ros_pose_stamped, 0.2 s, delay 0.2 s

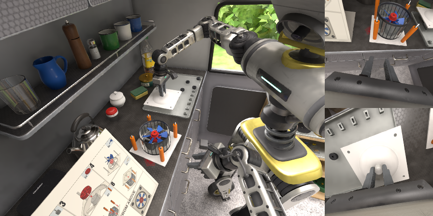R 333 -438 941, 0 0 -100, 61 79 0, 20. L 306 -4 930, 48 -51 -71, -73 -68 0, 30. Base. Camera 441 306 1491, -10 -74 -66, -98 20 -8
right_pose: {position: {x: 0.3327, y: -0.4377, z: 0.9413}, orientation: {x: 0.325, y: 0.946, z: 0.002, w: 0.001}}
right_gripper: {position: 0.0205}
left_pose: {position: {x: 0.3063, y: -0.0036, z: 0.9300}, orientation: {x: 0.848, y: -0.368, z: 0.350, w: 0.151}}
left_gripper: {position: 0.0305}
base: {forward: 0.0000, left: 0.0000, turn_left: 0.000}

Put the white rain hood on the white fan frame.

right_pose: {position: {x: 0.3361, y: -0.3815, z: 1.0050}, orientation: {x: 0.361, y: 0.933, z: 0.001, w: -0.002}}
right_gripper: {position: 0.0004}
left_pose: {position: {x: 0.3065, y: -0.0032, z: 0.9300}, orientation: {x: 0.848, y: -0.368, z: 0.351, w: 0.151}}
base: {forward: 0.0001, left: 0.0001, turn_left: 0.000}
